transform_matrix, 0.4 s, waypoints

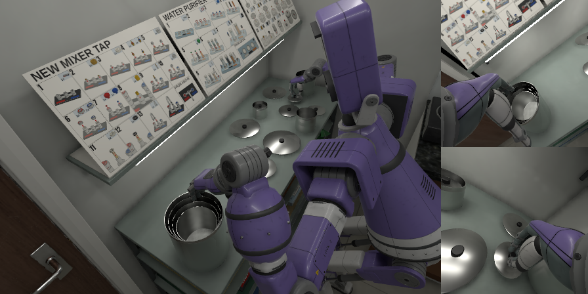R 524 -549 41, 4 -1 -100, 97 -22 4, 9, tips 16 34 124, 23 58 126, 6 58 125, -10 40 61. L 304 408 301, 0 0 -100, -100 0 0, 96, tips 15 12 123, 21 -106 124, 4 -106 125, -13 -107 122. Base. Camera -6 701 847, 52 -55 -65, -79 -60 -11
right matrix: 0.223 0.974 0.040 0.524 0.975 -0.223 -0.010 -0.549 -0.001 0.041 -0.999 0.041; gripper: 0.009; thumb: 0.016 0.034 0.124; index: 0.023 0.058 0.126; middle: 0.006 0.058 0.125; ring: -0.010 0.040 0.061
left matrix: 0.000 -1.000 0.000 0.304 -1.000 0.000 -0.001 0.408 0.001 0.000 -1.000 0.301; gripper: 0.096; thumb: 0.015 0.012 0.123; index: 0.021 -0.106 0.124; middle: 0.004 -0.106 0.125; ring: -0.013 -0.107 0.122
base: 0.000 0.000 0.000

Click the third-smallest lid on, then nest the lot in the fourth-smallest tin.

right matrix: 0.237 0.971 0.042 0.556 0.971 -0.237 -0.010 -0.493 0.000 0.043 -0.999 0.089; gripper: 0.000; thumb: 0.017 0.047 0.120; index: 0.022 0.050 0.123; middle: 0.006 0.051 0.122; ring: -0.010 0.041 0.057
